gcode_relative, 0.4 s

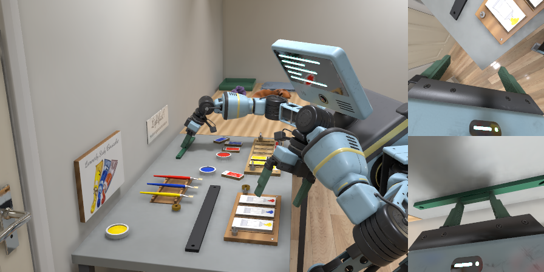R 599 -659 27, 46 -17 -87, 34 94 -1, 59. L 447 258 174, 40 1 -92, -90 -17 -40, 110. Base. Camera 762 1204 644, -13 -95 -30, -99 14 -1

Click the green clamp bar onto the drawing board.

T1 G91 G1 X0.1 Y0.1 Z14.0 A0.0 B0.0 C0.0 S49.0
